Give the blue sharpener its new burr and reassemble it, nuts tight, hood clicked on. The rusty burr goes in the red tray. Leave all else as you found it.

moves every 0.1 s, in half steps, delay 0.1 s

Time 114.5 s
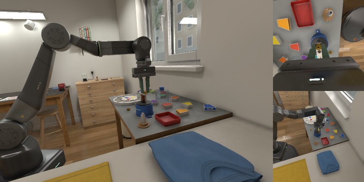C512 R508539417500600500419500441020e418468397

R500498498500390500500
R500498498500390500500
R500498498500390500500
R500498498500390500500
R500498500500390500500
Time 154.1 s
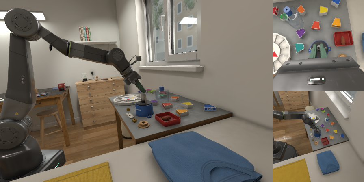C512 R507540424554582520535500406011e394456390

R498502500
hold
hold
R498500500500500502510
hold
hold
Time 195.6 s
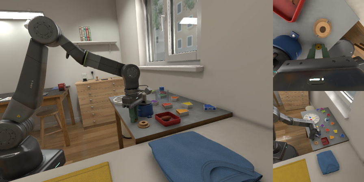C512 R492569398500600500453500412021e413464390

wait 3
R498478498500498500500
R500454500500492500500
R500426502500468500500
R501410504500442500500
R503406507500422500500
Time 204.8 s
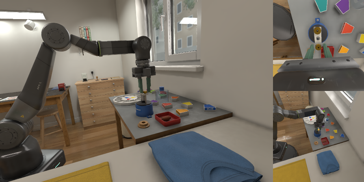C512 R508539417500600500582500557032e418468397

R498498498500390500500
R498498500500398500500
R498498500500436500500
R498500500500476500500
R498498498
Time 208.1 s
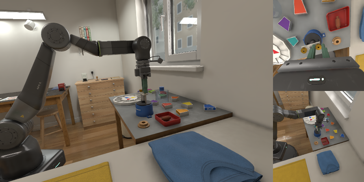C512 R508539417500600500495500400021e418468397

R498498500500610500500
R498498500500610498500
R498498500500610498500
R498498500500610500500
R498498500502610500500
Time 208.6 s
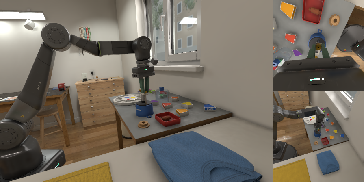C512 R508539417500600500411500454021e418468398

R498498498502612500500
R498498498500612500500
R498498498500602500510
R498498500500564500500
hold
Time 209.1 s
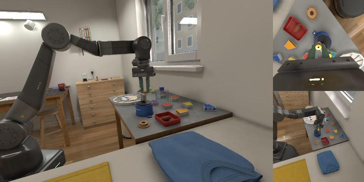C512 R508539417500600500413500550022e418468397

hold
R498498498500492500500
R498498498500454500500
R498498498500412500500
R498498500500394498500
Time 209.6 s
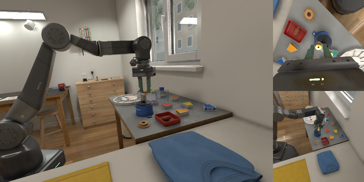C512 R508539417500600500402500520031e418468397

R498498500500390498500
R498498498500390500500
R498500498500390500500
R498498498500390500500
R496496499500390500500
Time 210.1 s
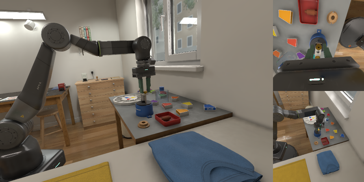C512 R508539417500600500433501426031e418468397

R498498500500390500500
R498500500500390500500
R498500498500390500500
R498498498500390498500
R498498498500390498500
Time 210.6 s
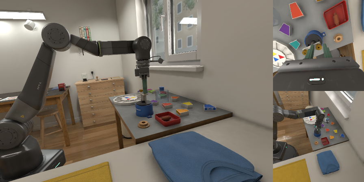C512 R508539417500600500520500402031e418468397

R498498500498390500500
R498498500498390500500
R498498500500390500500
R496498497500390500500
R498498498500390500500
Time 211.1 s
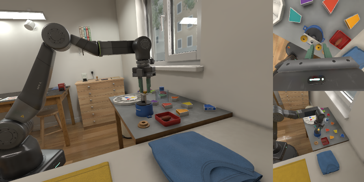C512 R508539417500600500597500478031e418468397

R498498498500390498500
R498498498500390498500
R498498500500390500500
R498498500500390500500
R498498500500390500500
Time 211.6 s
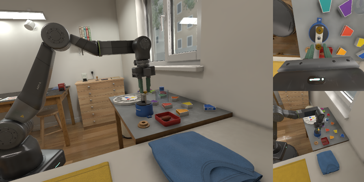C512 R508539417500600500569500573031e418468397

R498498498500398500500
R498498498500436500500
R498498498500476498500
hold
R498498500500500500469
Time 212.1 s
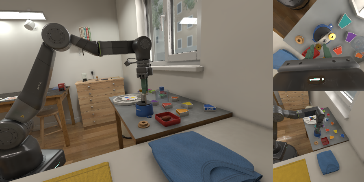C512 R508539417501600500525500597031e418468397

hold
hold
hold
hold
hold
R498498500500548500500
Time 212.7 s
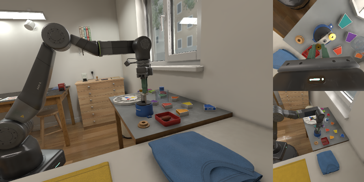C512 R508539416500600500525500597020e418468397

R498498500500594500500
R498498500500608500500
R498498500500610500500
R498498500500610500500
R498498500500610500500
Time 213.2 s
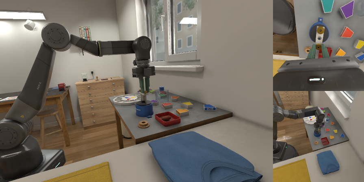C512 R508539416500600500594500534020e418468397

R498498500500610500500
R498498500500610500500
R498498500500610500500
R498498500500610500500
R498498500500610500500
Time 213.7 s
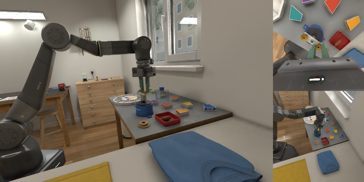C512 R508539416500600500577500436020e418468397

R498498500500610500500
R498498500500610500500
R498498500500610500500
R498498500500610500500
R498498500500610500500
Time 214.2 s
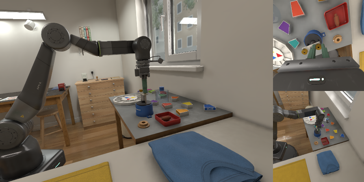C512 R508539417500600500484500401020e418468397

R498498500500610500500
R498498500500610500500
R498498500500610500500
R498498500500612500500
R498498500500612500500
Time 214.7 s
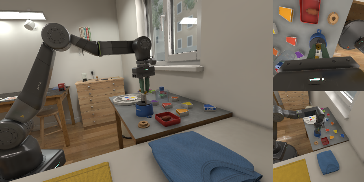C512 R508539417500600500407500464020e418468397

R498498500500610500500
R498498498500610500500
R498498498500602500512
R498498500500564500500
hold
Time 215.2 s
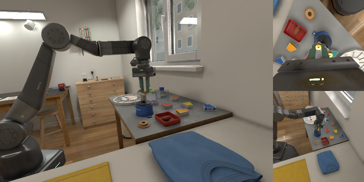C512 R508539417500600500414500551032e418468397

R498498500500504500500
R498498498500492500500
R498498498500454500500
R498498498500412500500
R498498498500394500500
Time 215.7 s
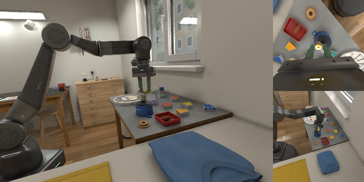C512 R508539417500600500402500520032e418468398

R498498498500390498500
R498498500500390498500
R496498499500390500500
R498500500500390502500
R498500498500390500500
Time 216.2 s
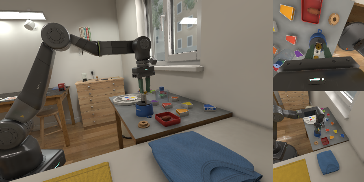C512 R508539417500600500441500419032e418468397

R498498498500390500500
R498496498500390500500
R498498500500390500500
R498498500500390500500
R498498500500390498500
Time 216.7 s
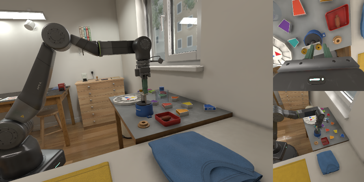C512 R508539417500600500530500405032e418468397

R498498498500390498500
R496498497500390500500
R498500498500390500500
R498500500500390500500
R498498500498390500500
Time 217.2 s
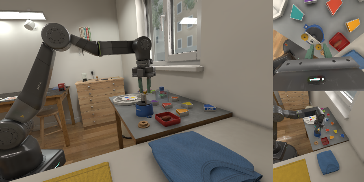C512 R508539417500600500599500488032e418468397

R498498500500390498500
R498498498500390498500
R498496498500390500500
R498498500500390500500
R498500498500390500500
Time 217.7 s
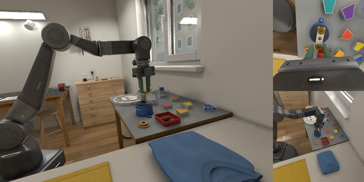C512 R508539417500600500569500573032e418468397

R498498498500396498500
R498498500500436498500
R498498500500478500500
hold
R498498498500500500469
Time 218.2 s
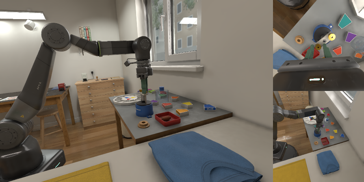C512 R508539417500600500526500597032e418468398

hold
hold
hold
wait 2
R498498500500546500500
R498498500500594500500
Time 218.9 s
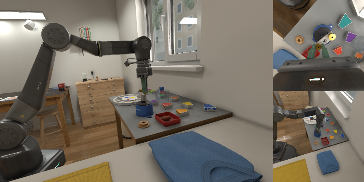C512 R508539416500600500538500592021e418468397

R498498500500610500500
R498498500500610500500
R498498500500610500500
R498498500500610500500
R498498500500610500500
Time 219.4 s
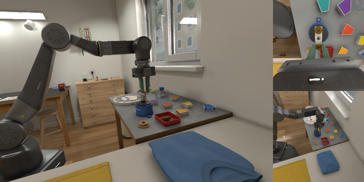C512 R508539416500600500597500524021e418468397

R498498500500610500500
R498498500500610500500
R498498500500610500500
R498498500500610500500
R498498500502610500500
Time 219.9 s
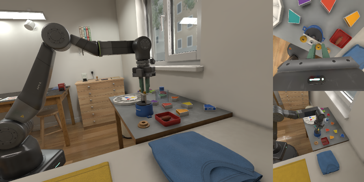C512 R508539416500600500570500428021e418468397

R498498500502612500500
R498498500500612500500
R498498500500610500500
R498498500500610500500
R498498500500610500500
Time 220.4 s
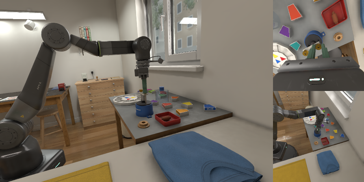C512 R508539417500600500473500404021e418468397

R498498500500606500500
R498498500500586500500
R498498500500564500500
R498498500500554500500
R498498500500554500500
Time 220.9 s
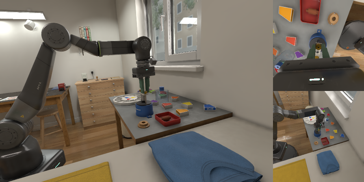C512 R508539417500600500410500457021e418468398

R498498498500554498500
R498498498500548498500
R498498498500530500500
hold
hold
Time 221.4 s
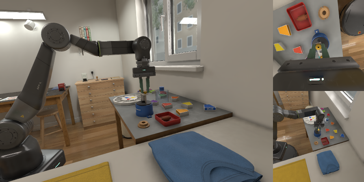C512 R508539417500600500401500488020e418468398

R498498498502522500500
R498498498502540500500
R498498498500548500500
R498498498500546500500
R498498500500528500500
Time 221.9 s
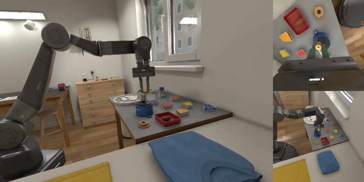C512 R508539417500600500401500516020e418468397

hold
R498498500500504500500
hold
R498498498500504500515
hold
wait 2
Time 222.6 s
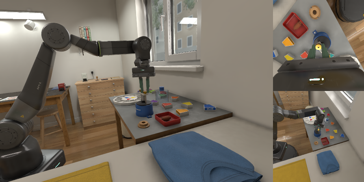C512 R508539417500600500403500523028e418468397

hold
hold
hold
hold
R498482502
R501466506500496498500
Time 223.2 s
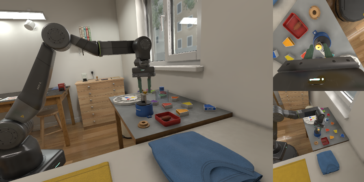C512 R508538417500600500403500524035e418468397

R514464527503478494500
R526474549506458491500
R533484560505438485500
R533490560506424479526
R533494560504420476500
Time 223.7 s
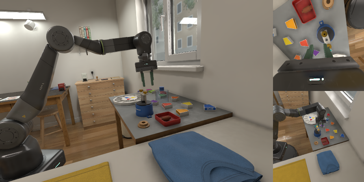C512 R515532429510599506403511480035e420470402

R535496560502418474500
R534498562499418471500
R535500560495418469500
R534500562491420468500
R533502560489422468500
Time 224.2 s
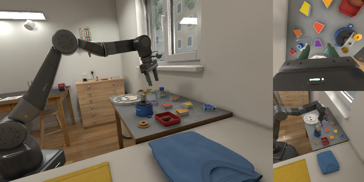C512 R525532447527595517450529419061e422473407

R533504560487422466500
R535504560486422463500
R533506560482424461500
R533510560480428458500
R533514560478434460500
